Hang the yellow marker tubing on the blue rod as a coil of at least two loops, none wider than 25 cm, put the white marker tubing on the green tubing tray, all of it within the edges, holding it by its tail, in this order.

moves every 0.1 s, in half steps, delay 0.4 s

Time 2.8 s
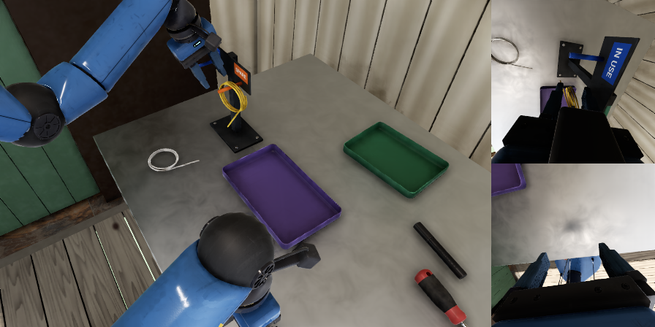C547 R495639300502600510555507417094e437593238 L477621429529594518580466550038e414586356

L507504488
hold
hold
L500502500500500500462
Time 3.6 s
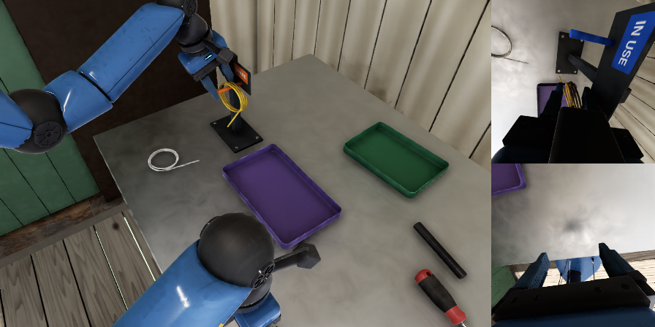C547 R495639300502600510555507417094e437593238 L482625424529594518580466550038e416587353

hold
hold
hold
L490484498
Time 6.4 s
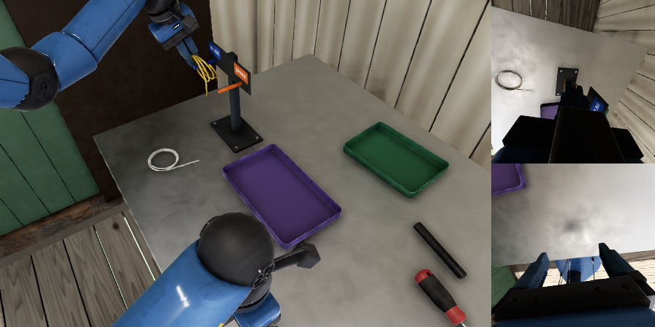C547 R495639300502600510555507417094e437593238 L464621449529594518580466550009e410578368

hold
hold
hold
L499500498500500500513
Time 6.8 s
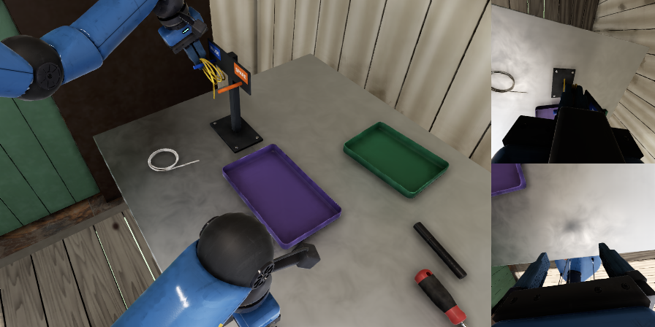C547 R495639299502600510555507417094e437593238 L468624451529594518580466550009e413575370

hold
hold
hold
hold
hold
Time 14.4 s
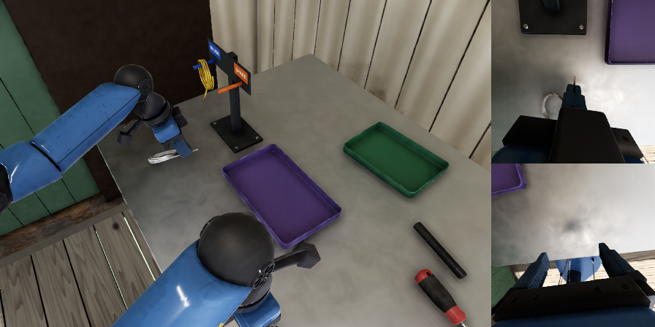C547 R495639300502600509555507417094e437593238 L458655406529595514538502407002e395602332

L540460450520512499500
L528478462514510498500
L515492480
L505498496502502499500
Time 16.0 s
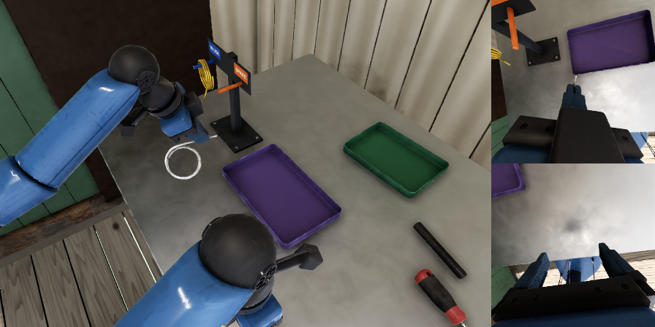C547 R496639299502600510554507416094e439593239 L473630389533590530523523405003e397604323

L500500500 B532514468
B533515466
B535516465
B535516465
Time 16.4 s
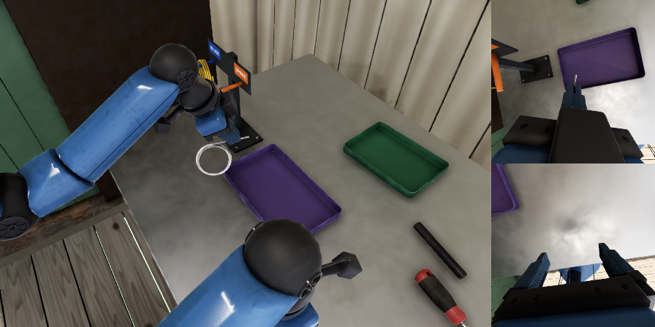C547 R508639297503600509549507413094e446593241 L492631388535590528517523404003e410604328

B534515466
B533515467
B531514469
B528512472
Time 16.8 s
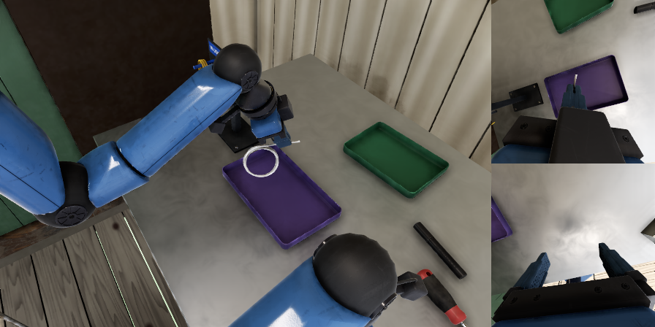C547 R525639292504600509539507408094e458593242 L518630384537590524506523403003e431604333

B525511476
B520510480
B515507484
B511505489
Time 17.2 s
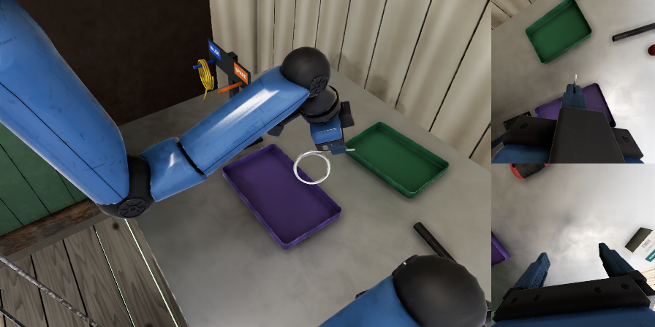C547 R542639286504600509530507405094e470593243 L544631378539590520496523403003e452604336

B506503494
hold
hold
hold
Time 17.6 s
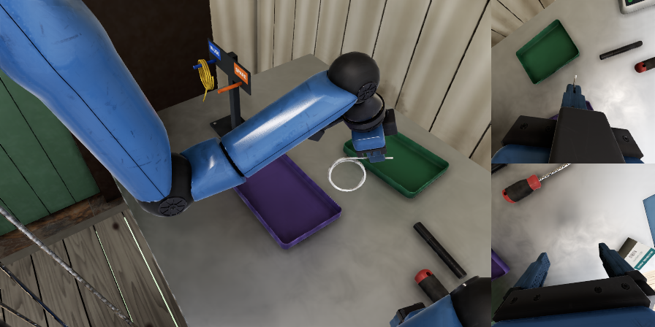C547 R552640280505600508524507403094e477593243 L561631373540590517490523403003e466604336

hold
hold
hold
hold
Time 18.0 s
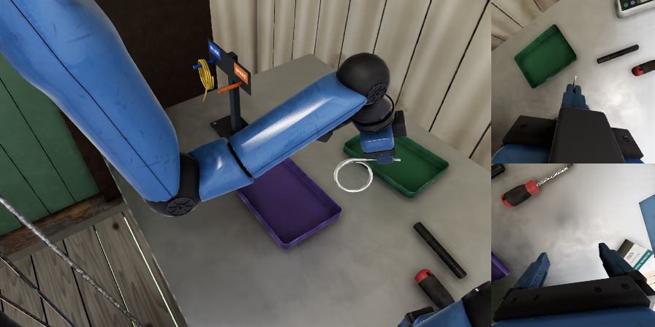C547 R554639279505600508523507403094e478593242 L563631372541590517489523403003e468604336

hold
L519500526503504501500
L544502554505508502500
L557504568506510504500
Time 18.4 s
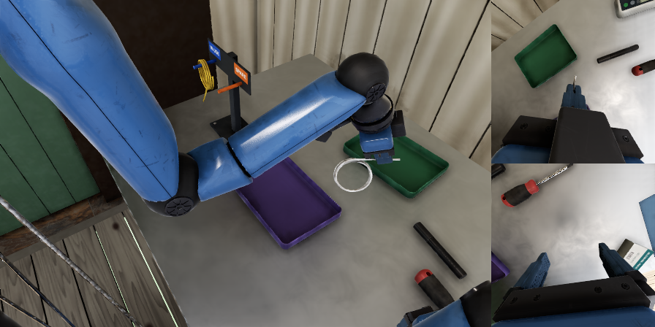C547 R554639280505600508523507403094e478593242 L563631372541590517489523403003e468604336

L562504574507512505500
L565502575507512505500
L562502574508510503500
L560506573507510501500
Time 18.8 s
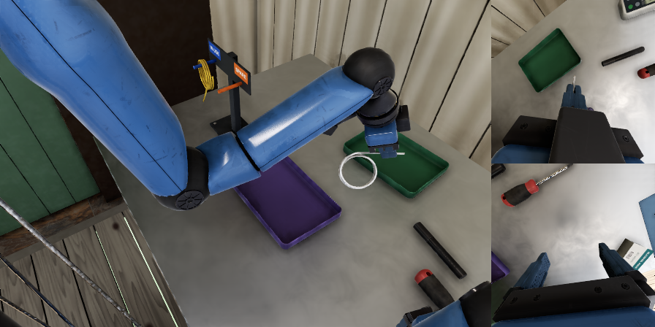C547 R553639279505600508523507403094e478593243 L567631378541590517486525404003e473603339

L560510573507510501500
L561520571507510501500
L556528566505508502500
L546526553503506501500
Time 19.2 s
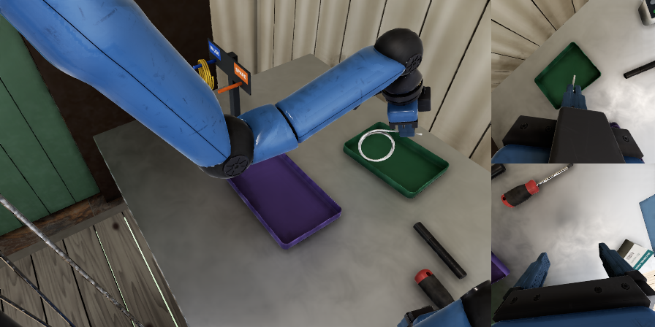C547 R554639280505600508523507403094e478593243 L582632394539590519477529407003e489596349

L531520536502504499500
L513510518
hold
L499498498
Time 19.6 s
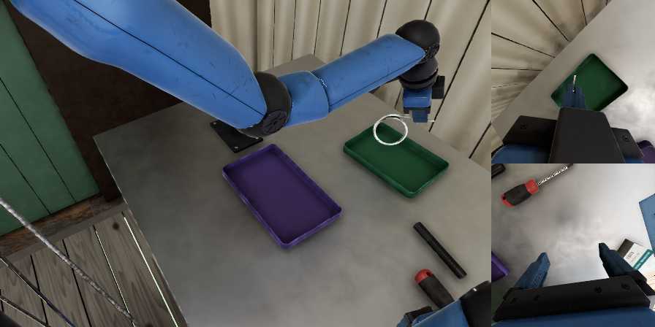C547 R553639279505600508523507403094e478593242 L595636409539590520470532410003e502583359

hold
hold
L500526500500502500500
L498548496
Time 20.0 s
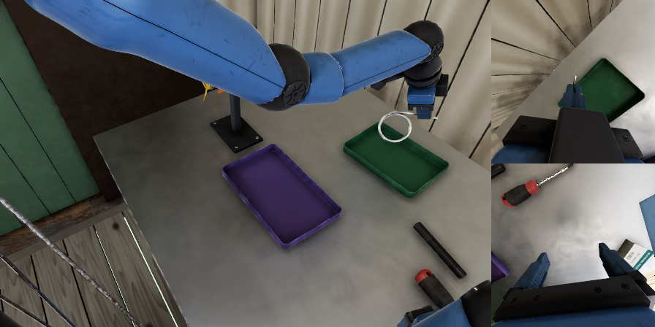C547 R554639280505600508523507403094e478593243 L599639415539590520468533411003e507577363

L493546486
L488532470
L481524460
L479518457
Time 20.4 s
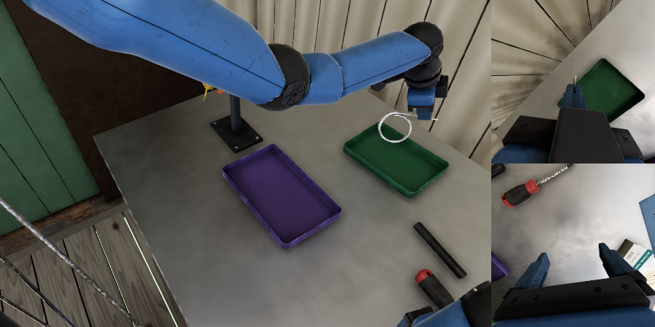C547 R553639279505600508523507403094e478593243 L599641414539590519468533411003e508577363

L483522459
L484530463
L488534470
L491534478
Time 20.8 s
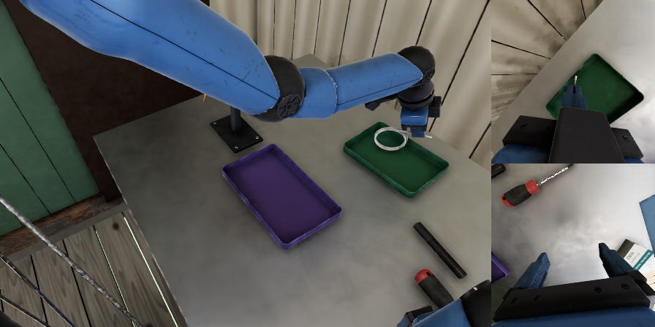C547 R554639280505600508523507403094e478593243 L597650409539590519468533411003e504582360

L492534484
L494532487
L496530491
L497528493
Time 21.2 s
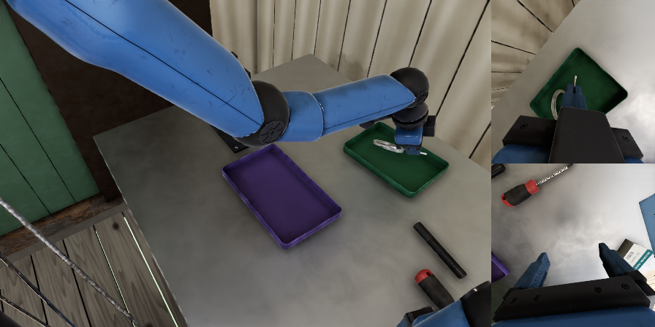C547 R553639279505600508523507403094e478593243 L593655400539590520468533411003e500587354

L498516496
hold
hold
hold
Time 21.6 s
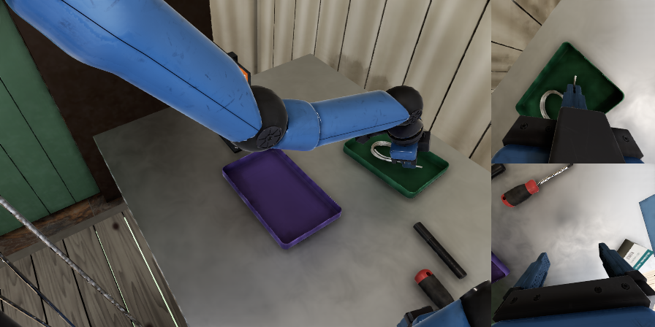C547 R553639280505600508523507403094e478593243 L592663397539590519468533411003e499588353

hold
L498500501500500500513
hold
hold
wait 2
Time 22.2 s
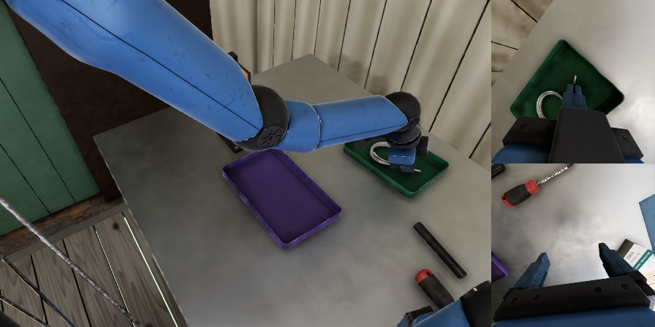C547 R553639279505600508523507403094e478593243 L592665397539590519468533411003e500588353

hold
L500494500
L495472498
L485446496500500500534
L474428492
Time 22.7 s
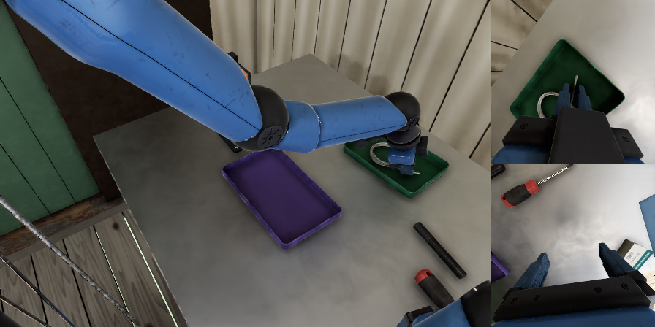C547 R553639280505600508523507403094e478593243 L591665397539590519468533411016e499588353

L466420490
L461418488
L461422488
L467438491
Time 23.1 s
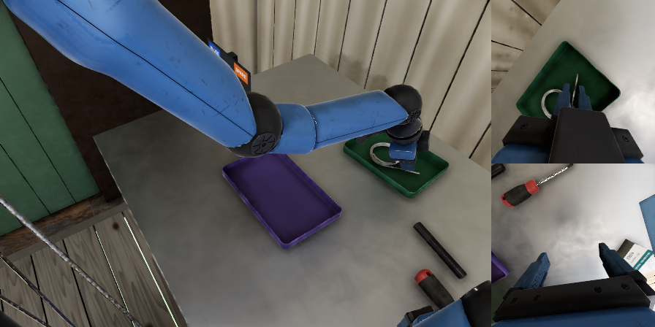C547 R554639280505600508523507403094e478593243 L590659396539590519468533411016e496591351

L477456493
L489476496
hold
hold
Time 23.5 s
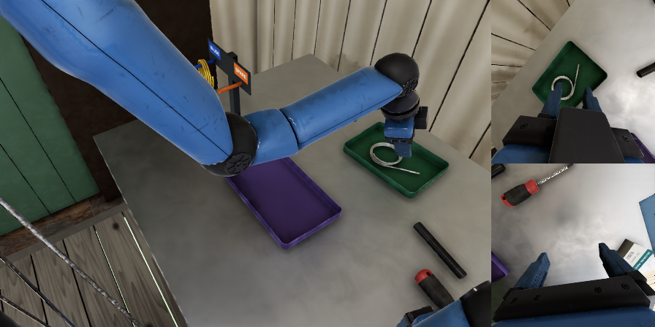C547 R553639279505600508523507403094e478593243 L582641394540590520468534412048e487596348

hold
L498500501
hold
hold
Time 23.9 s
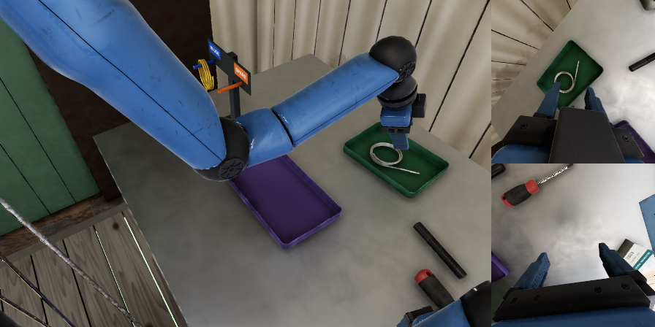C547 R553639280505600508523507403094e478593243 L579635393540590520468534412050e485597347

hold
hold
hold
hold
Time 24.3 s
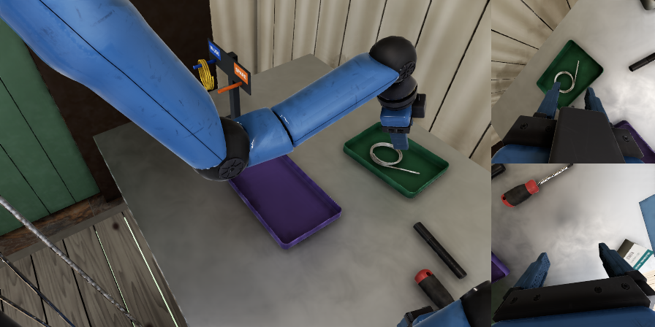C547 R553639280505600508523507403094e478593243 L579635393539590519468533411050e485597347

hold
hold
hold
hold
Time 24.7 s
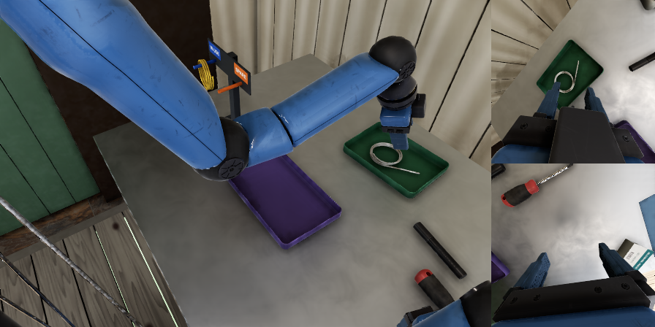C547 R553639280505600508523507403094e478593243 L579635393539590519468533411050e485597347

done
